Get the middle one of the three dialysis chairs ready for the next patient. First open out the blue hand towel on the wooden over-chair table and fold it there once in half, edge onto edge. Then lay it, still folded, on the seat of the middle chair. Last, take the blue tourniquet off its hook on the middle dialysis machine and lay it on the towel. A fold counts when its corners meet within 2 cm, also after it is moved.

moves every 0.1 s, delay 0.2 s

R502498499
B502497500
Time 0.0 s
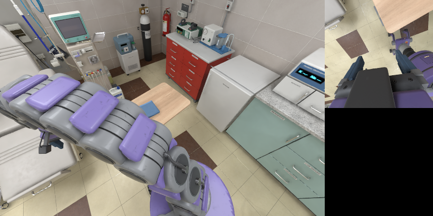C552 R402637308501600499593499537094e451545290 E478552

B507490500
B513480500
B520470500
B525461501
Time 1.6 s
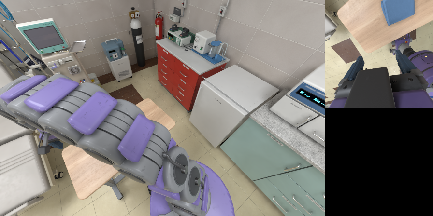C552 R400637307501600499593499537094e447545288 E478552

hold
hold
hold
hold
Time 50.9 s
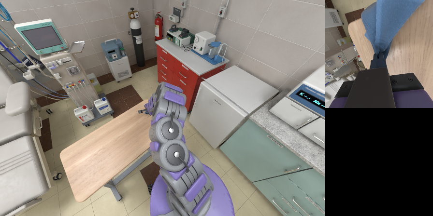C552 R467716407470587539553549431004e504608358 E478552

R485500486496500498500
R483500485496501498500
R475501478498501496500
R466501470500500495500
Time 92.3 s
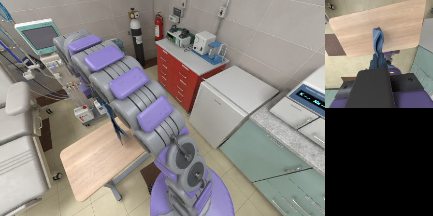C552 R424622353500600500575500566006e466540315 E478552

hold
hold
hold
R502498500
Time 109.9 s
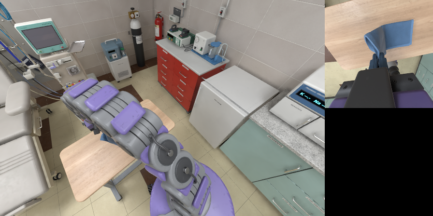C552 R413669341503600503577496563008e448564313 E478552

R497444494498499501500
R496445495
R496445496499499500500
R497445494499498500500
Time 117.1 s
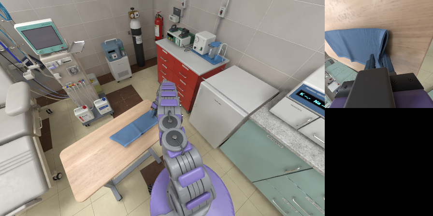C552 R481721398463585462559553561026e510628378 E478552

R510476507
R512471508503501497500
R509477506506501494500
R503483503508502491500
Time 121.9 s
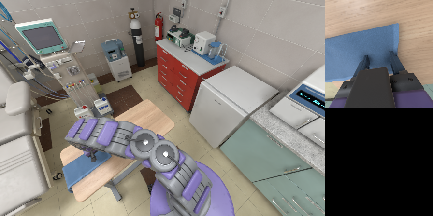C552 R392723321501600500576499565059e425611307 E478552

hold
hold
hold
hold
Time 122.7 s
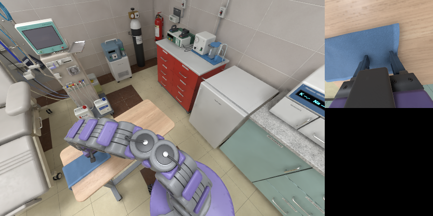C552 R391723320500600500576500565059e424611307 E478552

hold
hold
hold
hold
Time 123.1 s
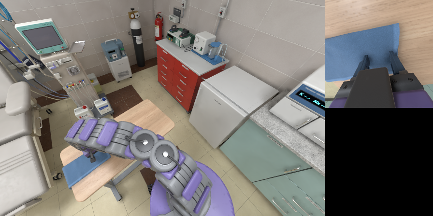C552 R391723320500600500576500565059e424611307 E478552

hold
hold
hold
hold
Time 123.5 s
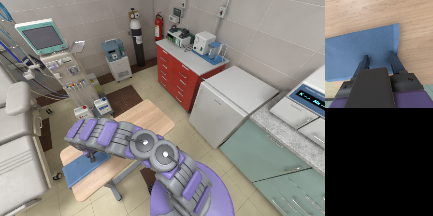C552 R391723320500600500576500565059e424611307 E478552

hold
hold
hold
hold
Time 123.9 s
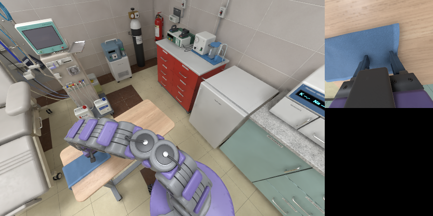C552 R391723320500600500576500565059e424611307 E478552

hold
hold
hold
hold
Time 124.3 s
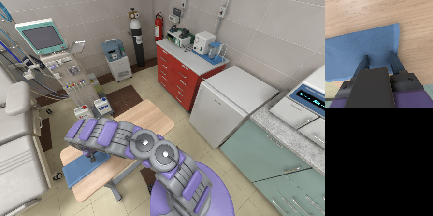C552 R391723320500600500576500565059e424611307 E478552

hold
hold
hold
R514501511
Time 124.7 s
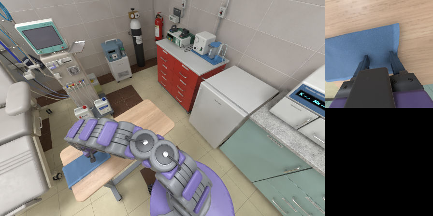C552 R391723320500600500576500565059e424611307 E478552

R527501522
R533501527
R533501526
R532501527
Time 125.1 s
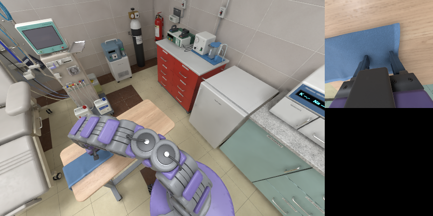C552 R397723325500600500576500565059e427609311 E478552

R532501527
R533501527
R532501527
R532501527
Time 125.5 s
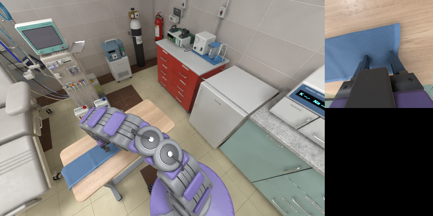C552 R410723336500600500576500565059e434607320 E478552

R532501526
R532501525
R530501523
R524501519
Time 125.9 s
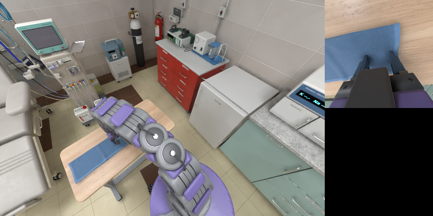C552 R423723348500600500576500565059e443605330 E478552

R517499514
R511488509
R508476506500500500490
R509470508498500502490
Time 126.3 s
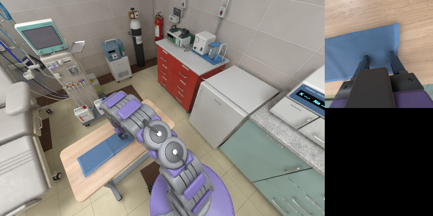C552 R433723356500600500576500565059e450605337 E478552

R514470511496500505487
R519473514495500506500
R520475515495500506500
R513484510
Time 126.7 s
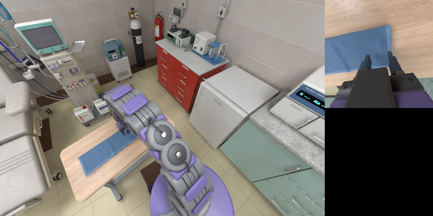C552 R437712360496600497576505565047e458595341 E478552

R505494503499500501500
R501499499
hold
hold
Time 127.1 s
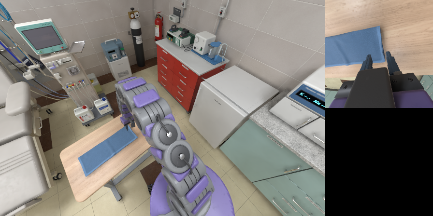C552 R442705364490599492575512565042e467590346 E478552

hold
E506499
E524494
E551487
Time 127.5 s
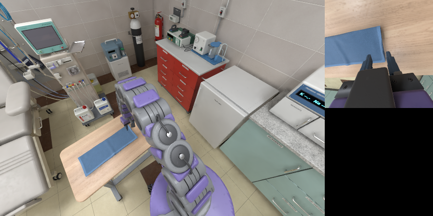C552 R442706364491599492575512565042e467590346 E478552

E582480
E611473
E635467
E652462
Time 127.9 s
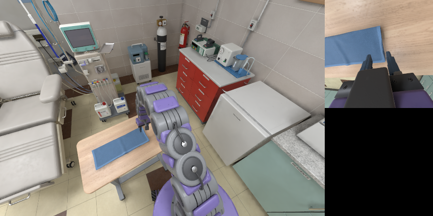C549 R474707373489599495588512545042e495591350 E491549

E660460
E659461
E650463
E633467
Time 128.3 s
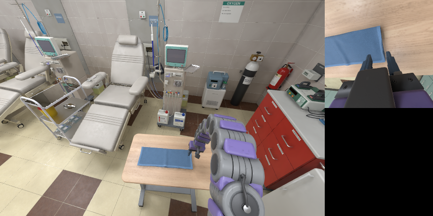C540 R566710358488599502598512482042e568594327 E529540

E609473
E579481
E547489
hold
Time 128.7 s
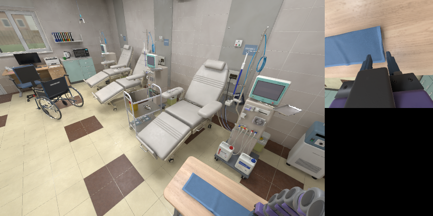C532 R625713302491599508573512433042e610597275 E561532

hold
hold
hold
hold
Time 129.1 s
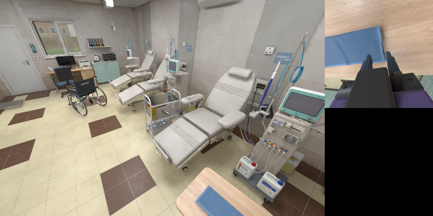C530 R633713287492599509565512425042e615598262 E568530

hold
R497517495
R494535492
R495535493
R497525496
R498519497
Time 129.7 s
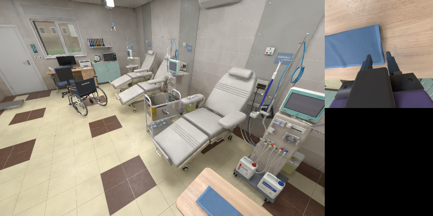C530 R632721286492599509565512425042e616604262 E568530

R499515499500500500492
R498508501
R497501502500500499490
R497500503
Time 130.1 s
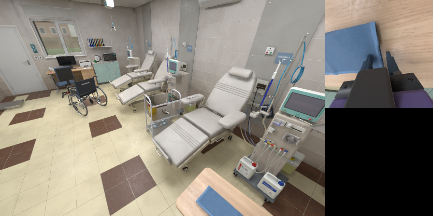C530 R631731285492599509565512425036e618613263 E568530

R497500503500500500492
R496500502
R496500502500500500492
R496500502
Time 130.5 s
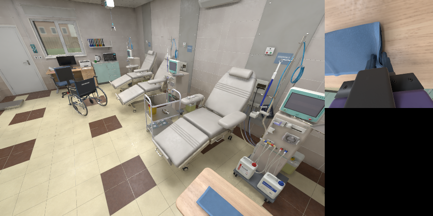C530 R630731286492599509565512425019e617613265 E568530

R496500502500500500494
R497500501500500500494
R497501501
R498501500
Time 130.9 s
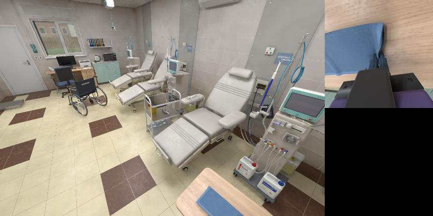C530 R628731288492599509565512425007e616612266 E568530

hold
hold
R493480505499500500500
R488459511498500499500
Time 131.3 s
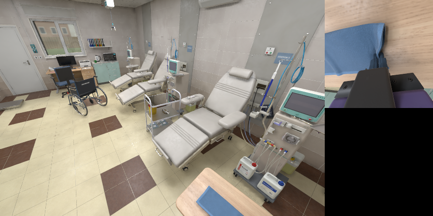C530 R628731289492599509565512425007e616612267 E568530

R486447514498500498500
R485447514498500498500
R486447515
R486448514498500499500
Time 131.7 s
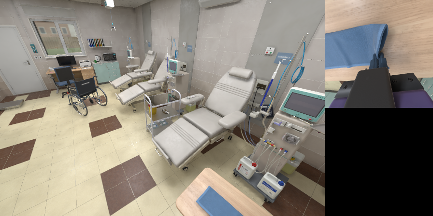C530 R624717292494600507565509425007e609600269 E568530

R489446513498501499500
R489447510498502499500
R492445507499504499500
R492444503498507499500
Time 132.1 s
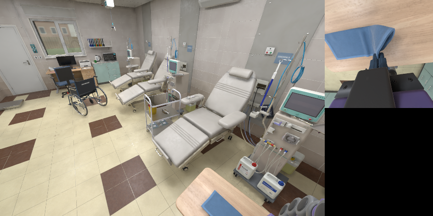C530 R618695299496600504565506424007e596582272 E568530

R494443501498509499500
R494445499498509499500
R495447498498509499500
R496452498498510499500
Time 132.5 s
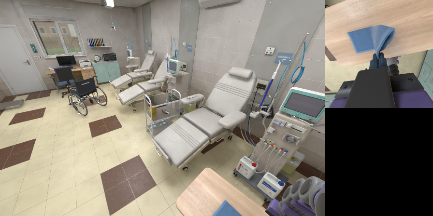C530 R615672301499600503558503418007e585566270 E568530

R497463497498513500500
R498472496499517501500
R499480496500519501500
R500484495500519500500
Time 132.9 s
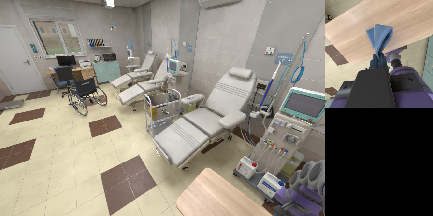C530 R614653301500600500544500410006e578555266 E568530

R500485495500518500500
R500486496500518500500
R500486496500519500500
R500486496500519500500
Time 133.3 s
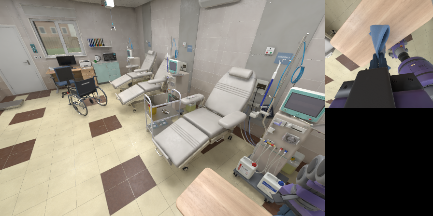C530 R614646300500600500518500402006e576552264 E568530

R499486495500519500500
R499486494500518500500
R500486495501518500500
R500485495501519500500
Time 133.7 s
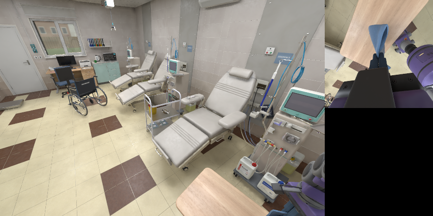C530 R614640299500600500489500401006e574550263 E568530

R500485495500519500500
R500486495500518500500
R500486495500518501500
R499486495500519501500
